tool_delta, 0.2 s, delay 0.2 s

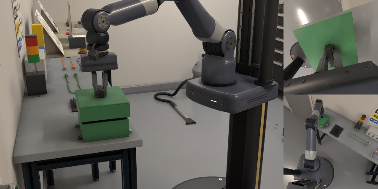R -141 360 1110, 0 100 0, -97 0 -25, 18. Base. Camera 493, -1 32 95, 100 2 0

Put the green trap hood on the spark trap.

R499501500500500500482 B500500500
